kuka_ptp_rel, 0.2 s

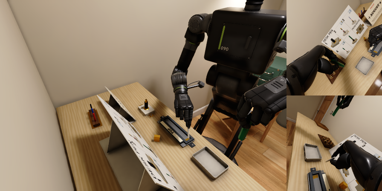R joints 3 15 -28 120 30 -49 -10, 395 8 123, 31 39 -87, 63 59 50, 0, tips 15 38 124, 16 55 126, 6 45 63, -10 43 56, -22 41 51. L joints 76 58 -58 112 81 -75 15, 462 212 325, 0 0 -100, -81 59 0, 6, tips 16 -35 124, 23 -57 125, 6 -55 125, -11 -43 56, -22 -42 51. Torso joints 367. Base. Camera 874 251 633, -55 -61 -57, -73 69 -3

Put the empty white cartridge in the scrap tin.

R: PTP_REL {A1 3.01, A2 -1.57, A3 -5.63, A4 -7.38, A5 4.35, A6 9.47, A7 -5.93}
L: GRIP(0.0)
